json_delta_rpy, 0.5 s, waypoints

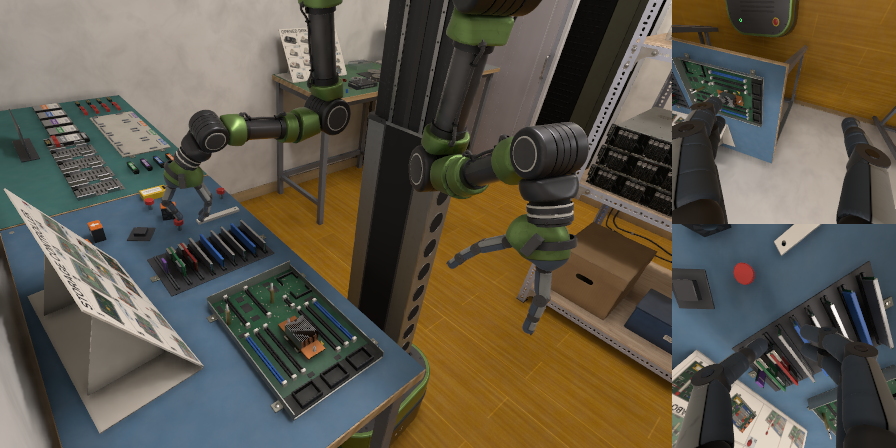R 410 -290 99, -1 1 -100, -84 55 1, 36, tips 0 -27 146, 12 26 147, -12 26 147. L 257 430 255, 18 -26 -95, 5 97 -25, 126, tips 0 75 145, 12 -74 147, -12 -74 147. Base. Camera 805 569 702, -61 -55 -57, -70 71 7

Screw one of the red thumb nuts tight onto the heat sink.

{"right": {"position": {"x": -0.4, "y": -88.3, "z": -34.3}, "rotation": {"roll": -0.6, "pitch": -0.2, "yaw": -5.9}, "thumb": {"thumb_x": 0.0, "thumb_y": -0.3, "thumb_z": 0.0}, "index": {"index_x": 0.0, "index_y": 0.6, "index_z": 0.0}, "middle": {"middle_x": 0.0, "middle_y": 0.4, "middle_z": 0.1}}, "left": {"position": {"x": 0.5, "y": -0.3, "z": 0.0}}, "base": {"forward": 0.0, "left": -0.1, "turn_left": 0.0}}
